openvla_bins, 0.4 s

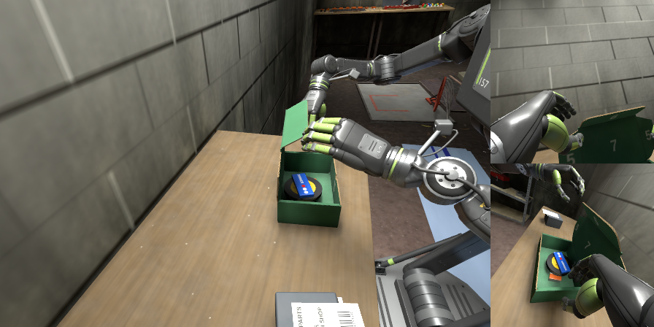R 219 -88 861, 10 93 34, -62 33 -71, 38, tips 15 20 124, 21 73 126, 4 73 125, -12 73 121, -28 76 109. L 155 -46 565, -46 1 89, 70 62 35, 38, tips 15 -21 124, 21 -73 125, 4 -74 126, -13 -74 122, -27 -75 110. Base. Camera 1356, -6 -82 -56

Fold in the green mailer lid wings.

123 112 137 98 203 160 101 128 128 128 128 128 128 128 128 128 128 128 128 128 128 128 124 148 117 145 143 76 101 128 128 128 128 128 128 128 128 128 128 128 128 128 128 128 128 128 128
